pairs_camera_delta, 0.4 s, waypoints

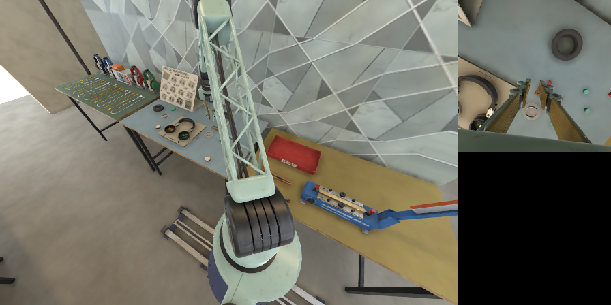R -139 -278 1199, -1 65 76, 99 13 -10, 26. Base. Camera 792, 0 -66 -75

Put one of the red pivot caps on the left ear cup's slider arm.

position x=+54 y=+13 z=+11 rotation rx=-0.4 ry=+14.4 rz=+15.7 | base forward=+0 left=+0 turn_left=+0.0
